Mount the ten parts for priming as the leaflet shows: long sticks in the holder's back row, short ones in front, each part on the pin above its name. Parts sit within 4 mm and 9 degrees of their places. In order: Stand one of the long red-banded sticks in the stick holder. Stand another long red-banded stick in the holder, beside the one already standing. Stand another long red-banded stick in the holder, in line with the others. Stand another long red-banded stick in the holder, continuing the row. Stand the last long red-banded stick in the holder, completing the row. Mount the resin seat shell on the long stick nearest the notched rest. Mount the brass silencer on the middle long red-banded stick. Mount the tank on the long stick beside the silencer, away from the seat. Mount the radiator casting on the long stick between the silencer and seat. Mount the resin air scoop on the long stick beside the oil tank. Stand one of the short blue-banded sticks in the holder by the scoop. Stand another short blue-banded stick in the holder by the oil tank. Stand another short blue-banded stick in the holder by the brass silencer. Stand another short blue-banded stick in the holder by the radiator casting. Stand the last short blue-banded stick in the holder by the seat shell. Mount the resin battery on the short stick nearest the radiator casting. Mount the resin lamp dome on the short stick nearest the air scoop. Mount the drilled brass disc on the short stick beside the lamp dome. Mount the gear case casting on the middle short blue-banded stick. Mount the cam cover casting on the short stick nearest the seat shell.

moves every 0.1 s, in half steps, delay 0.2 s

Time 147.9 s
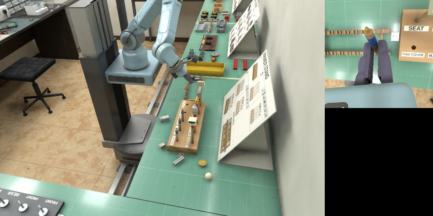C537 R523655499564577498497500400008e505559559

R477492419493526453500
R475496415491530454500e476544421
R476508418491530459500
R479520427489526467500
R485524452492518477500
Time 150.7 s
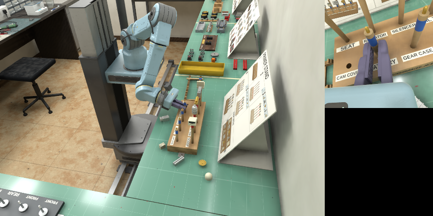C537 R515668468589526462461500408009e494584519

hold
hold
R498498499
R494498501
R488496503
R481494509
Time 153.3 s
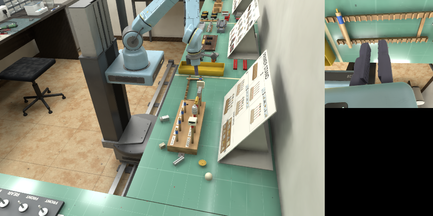C537 R532661526511599500499500400014e523567597

R516546556505516531500
R502540534503510520500
R495528516501506508500
R496512505
hold
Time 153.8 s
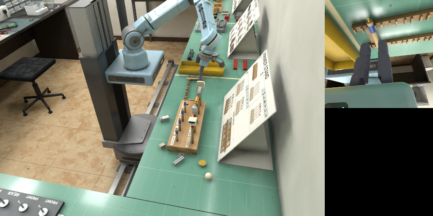C537 R538672544476597504484500401014e534586613

R498500499
hold
R497504500
R489516502
R482526504
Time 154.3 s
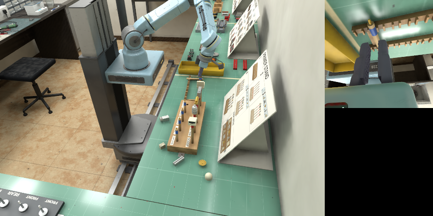C537 R537674544475597504482500402014e535587613

R482528504
R489524502
R494518501
R497510500
R500504500
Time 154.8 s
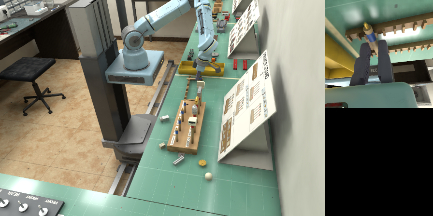C537 R534680545475597504483500402014e536590613

hold
hold
hold
R500500503502500501486
hold
hold
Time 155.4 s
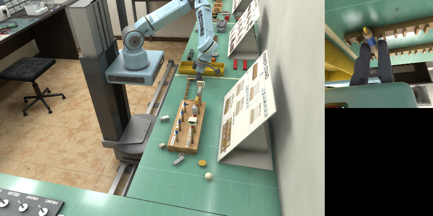C537 R534681545475597504483500402014e537591613

hold
hold
hold
R499486502
R500468497500498497500
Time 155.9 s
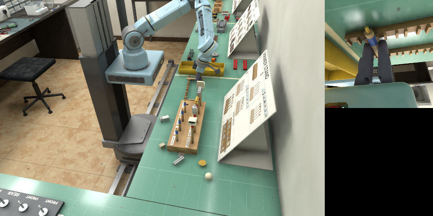C537 R534681545475597505483500402008e537591612

R496448482496490485500
R493434462496482472500
R487430446496476458500
R485434432498474449500
R485442429498478444500e421402401
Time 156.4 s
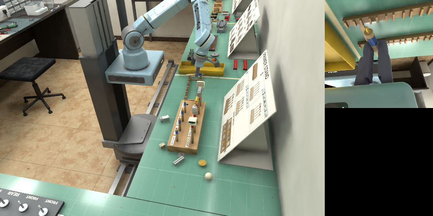C537 R533671541486599501490500401008e531579610

R485452432501482444500e422424393
R487462436503488448500e427444393
R486468441504494451500e438462398
R488474445504498454500e449480406
R487478443504502454500e459494411
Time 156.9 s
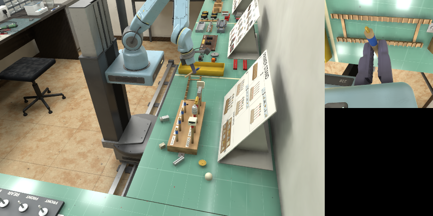C537 R529656523535594503509500400008e510556584

R486480438503506452500
R484484437501510454500
R484492437502512457500
R481496434500516456500
R479504430497520456500
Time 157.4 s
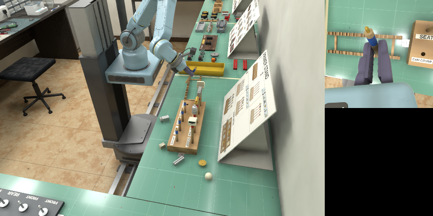C537 R525650507571570503505500400008e499554559

R479510433498522459500
R481522434497524463500
R482532440495522466500
R488532462495516476500
R493526482497510488500
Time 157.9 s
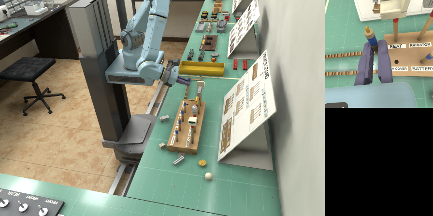C537 R520652488592537487486500401008e493565535

R497516498
hold
hold
hold
R500512500501500498500
